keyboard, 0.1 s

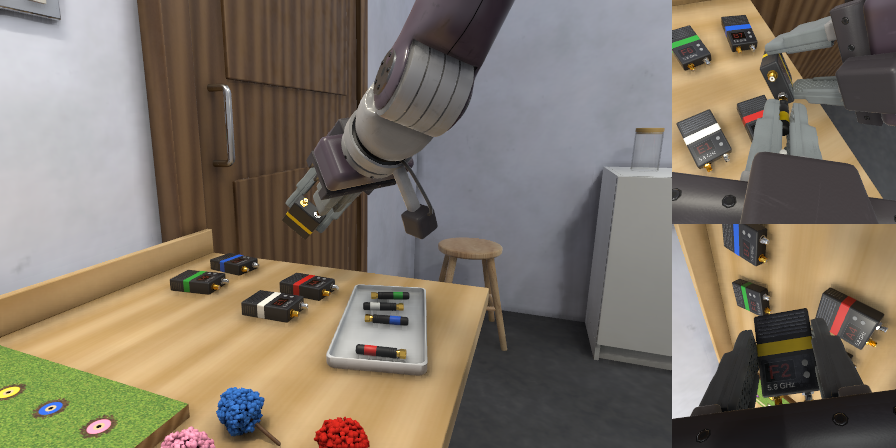R -39 118 612, -66 75 -1, 75 65 -10, 44. L -9 90 539, -35 53 77, 88 -10 47, 9. Camera 228, 0 22 98, 100 1 0

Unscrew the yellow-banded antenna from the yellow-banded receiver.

R> x10 L> x9
